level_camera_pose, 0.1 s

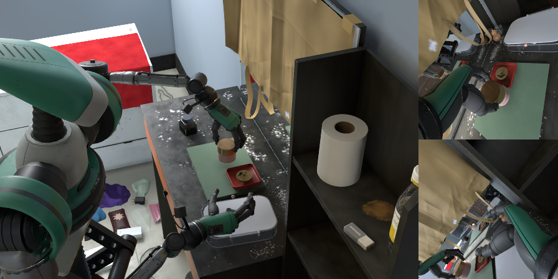R 20 1033 1058, 30 -1 95, 95 0 -30, 82, tips 15 -1 125, 24 95 125, 7 95 126, -10 40 66, -22 39 60. L 11 1079 1339, 1 100 0, -88 1 48, 51, tips 15 -12 124, 24 -79 125, 6 -78 125, -10 -43 56, -22 -42 51. Camera 1181, -3 62 78, 100 4 0
R505758515530499595595500470082t500500500i500500500m500500500r500500500l500500500 L503770585501600500412501548051t500500500i500500500m500500500r500500500l500500500

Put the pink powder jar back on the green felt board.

Rt500499500 L501775591501600501405500532036t505458488i498520496m500519494l501501500
